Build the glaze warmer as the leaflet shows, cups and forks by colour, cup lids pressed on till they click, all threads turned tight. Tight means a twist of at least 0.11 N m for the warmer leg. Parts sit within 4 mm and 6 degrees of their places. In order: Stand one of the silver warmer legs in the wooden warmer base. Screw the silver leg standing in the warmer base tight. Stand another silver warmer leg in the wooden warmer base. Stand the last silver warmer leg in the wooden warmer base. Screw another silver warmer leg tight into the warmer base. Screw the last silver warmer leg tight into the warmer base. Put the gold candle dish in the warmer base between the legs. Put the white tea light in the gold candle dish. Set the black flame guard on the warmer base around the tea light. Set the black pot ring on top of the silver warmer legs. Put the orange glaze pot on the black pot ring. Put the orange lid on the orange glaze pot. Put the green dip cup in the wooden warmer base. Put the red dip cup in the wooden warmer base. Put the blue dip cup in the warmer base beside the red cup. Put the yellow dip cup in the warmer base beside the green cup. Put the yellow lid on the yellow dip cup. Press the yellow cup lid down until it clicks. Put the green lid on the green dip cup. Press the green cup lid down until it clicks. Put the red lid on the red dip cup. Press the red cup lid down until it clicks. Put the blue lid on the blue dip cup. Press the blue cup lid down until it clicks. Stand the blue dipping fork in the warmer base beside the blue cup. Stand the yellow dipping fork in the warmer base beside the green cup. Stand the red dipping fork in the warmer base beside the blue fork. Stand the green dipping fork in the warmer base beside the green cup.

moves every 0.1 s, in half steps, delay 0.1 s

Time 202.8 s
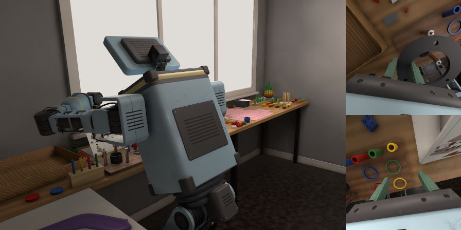C513 R471619642500600500579500562076e545562654 L396605583500600500600500505033e368561510

R571496567501520499500e573484487 L510506518
R567496563501520499500
R551496551500516500500
R535498533500510500500 L500498500499500499500
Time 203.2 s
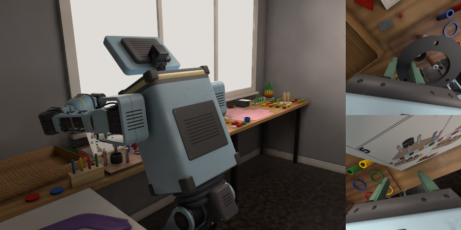C513 R486618656500600500588500548076e562559651 L398607587500600501600500502033e370562515

R517498516
R504500504501502499500
R500500500
R500500500500500500500
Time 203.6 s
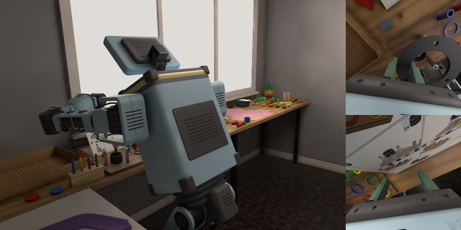C513 R489618659500600500589500545076e566559650 L398607587500600500600500502033e370562516

hold
R500500500
hold
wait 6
L500514500500500497500
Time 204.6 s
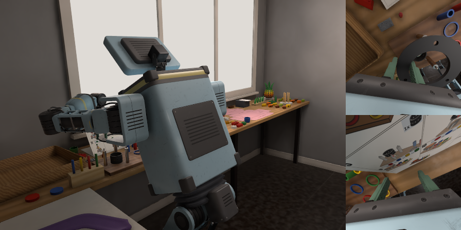C513 R489618659500600500589500545076e566559650 L398607587500600500600500502033e370562516

L499532501498500496500
L499540501
L500538503
L501530501
